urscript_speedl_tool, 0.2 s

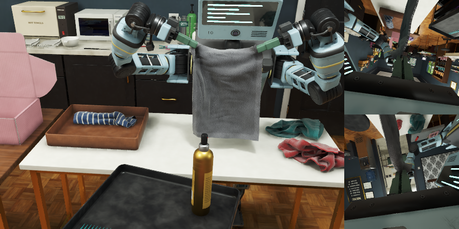R 75 273 1142, 90 42 -10, 11 1 99, 4. L 296 279 1112, -90 43 9, -10 0 -99, 3. Base. Camera 1477, 0 43 90, 100 -1 0

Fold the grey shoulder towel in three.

speedl(in_tool([0.002, -0.018, -0.004, 0.03, 0.04, 0.01]), a=5) # right
rq_move(246) # right
speedl(in_tool([0.000, 0.016, 0.007, 0.00, 0.02, 0.00]), a=5) # left
rq_move(248) # left
set_base([0.000, 0.000, 0.00])
